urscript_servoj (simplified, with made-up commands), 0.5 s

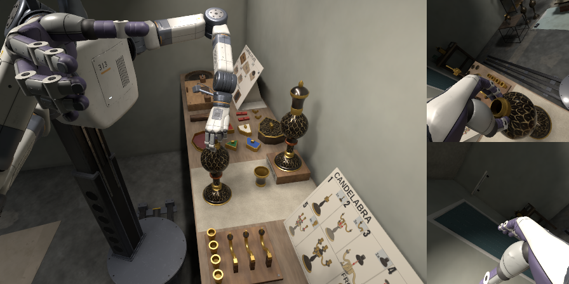R joints 67 69 -16 128 20 -99 135, 491 -452 802, 100 -1 2, -1 -100 0, 96, tips 15 -12 123, 21 106 124, 4 106 125, -13 107 122, -28 104 102. L joints 93 41 -115 113 103 -35 -32, 427 55 277, 0 0 -100, 3 100 0, 35, tips 17 -22 124, 24 -72 125, 6 -72 125, -10 -41 57, -22 -42 52. Torso joints 883. Base. Camera 665 -672 884, -25 75 -62, 96 28 -5
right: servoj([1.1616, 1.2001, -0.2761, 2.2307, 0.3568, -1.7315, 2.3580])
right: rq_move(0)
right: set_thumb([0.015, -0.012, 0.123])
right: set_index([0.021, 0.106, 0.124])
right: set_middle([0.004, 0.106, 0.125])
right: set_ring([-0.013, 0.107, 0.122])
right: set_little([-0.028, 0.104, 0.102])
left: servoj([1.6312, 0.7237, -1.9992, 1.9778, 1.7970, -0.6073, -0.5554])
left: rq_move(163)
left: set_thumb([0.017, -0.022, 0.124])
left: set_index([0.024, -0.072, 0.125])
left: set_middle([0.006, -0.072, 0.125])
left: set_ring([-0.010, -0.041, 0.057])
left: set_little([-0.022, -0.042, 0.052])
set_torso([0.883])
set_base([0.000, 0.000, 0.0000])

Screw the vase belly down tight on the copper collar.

right: servoj([1.1625, 1.1986, -0.2777, 2.2331, 0.3553, -1.7343, 2.3585])
left: servoj([1.4657, 0.6461, -1.7703, 1.7784, 2.0479, -1.0179, -1.2115])
left: rq_move(202)
left: set_thumb([0.015, -0.039, 0.120])
left: set_index([0.023, -0.063, 0.123])
left: set_middle([0.006, -0.063, 0.123])
left: set_ring([-0.010, -0.044, 0.056])
left: set_little([-0.021, -0.042, 0.051])
set_base([0.000, 0.000, -0.0002])
